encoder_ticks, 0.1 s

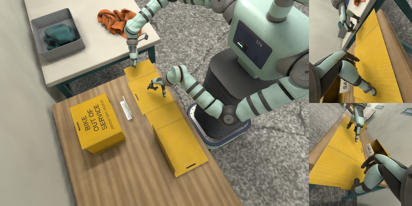R joints 35 74 -43 83 140 -54 -58, 503 -361 29, 10 16 -98, 49 85 19, 22, tips 13 16 90, 14 64 91, 5 37 63. L joints 56 2 -54 84 39 -85 35, 483 -142 35, 30 17 -94, -54 84 -2, 61, tips 13 11 103, 13 -89 104, 5 -37 63. Torso joints 235. Base. Camera 695 335 924, -17 -42 -89, -89 46 -5
2449,2890,1564,2987,3646,1431,1384,22,13,16,90,14,64,91,5,37,63,2688,2072,1430,3000,2492,1083,2451,61,13,11,103,13,-89,104,5,-37,63,235,0,0,2048

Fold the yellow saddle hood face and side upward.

2440,2883,1577,2935,3680,1381,1362,22,13,15,90,14,63,92,5,37,62,2696,2045,1420,2960,2472,1110,2451,61,13,10,103,13,-89,104,5,-37,63,235,0,0,2048
